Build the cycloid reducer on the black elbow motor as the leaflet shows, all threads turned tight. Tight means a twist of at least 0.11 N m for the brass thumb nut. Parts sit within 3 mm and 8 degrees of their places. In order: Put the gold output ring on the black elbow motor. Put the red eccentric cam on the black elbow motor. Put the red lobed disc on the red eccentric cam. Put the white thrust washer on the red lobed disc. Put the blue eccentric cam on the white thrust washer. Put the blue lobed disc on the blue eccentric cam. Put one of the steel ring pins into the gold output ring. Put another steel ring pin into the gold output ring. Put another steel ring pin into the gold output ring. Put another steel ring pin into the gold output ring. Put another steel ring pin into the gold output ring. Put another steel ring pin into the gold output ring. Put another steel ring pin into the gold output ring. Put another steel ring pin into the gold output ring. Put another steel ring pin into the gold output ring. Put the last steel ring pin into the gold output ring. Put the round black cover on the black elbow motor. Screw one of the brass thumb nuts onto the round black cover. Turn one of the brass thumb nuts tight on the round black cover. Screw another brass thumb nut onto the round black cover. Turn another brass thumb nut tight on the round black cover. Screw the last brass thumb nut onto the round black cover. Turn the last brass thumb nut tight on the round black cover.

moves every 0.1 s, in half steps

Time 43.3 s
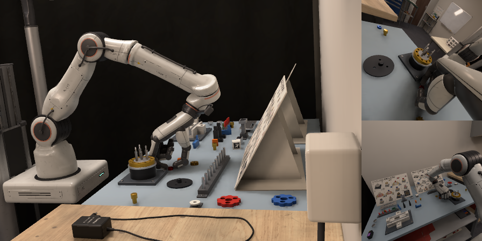C511 R482608588496600499401496485002t524549655i526584657m508561605r486557594l470556585e426503623

Ri500494500
Rt500498500i500498499
Rt501501498i501496497m500501499r500500499l500500499
Rt501505497i501494496m500500496r500500496l500500496
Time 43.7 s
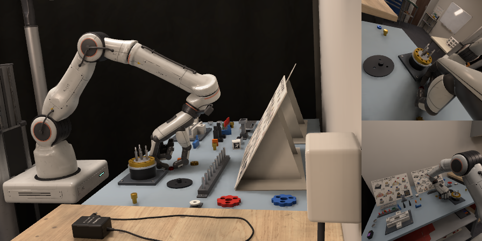C511 R482608588496600499401496485002t524548655i526582656m509562604r486557593l470556584e426503623

Rt501504498i501496498m501500495
Rt501506498i501495498m500500495r500500496l501501496
R498494499t500504499i500496499m500500495r499500496l501501496
R498484499m500500496r499500496
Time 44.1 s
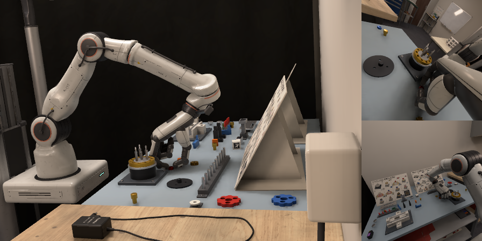C511 R482607588496600499401496485002t524548655i526581657m509562598r486557588l470557579e426503623

R496464498500490500500m500500496r500501496l500501497
R494442498500474500500i501496498m500500496r500501496l500501497
R490420493500456500500t501505498m500500496r500501496l500501497
R482404486500442500500t501506497i501495497m500501496r500501496l500501497
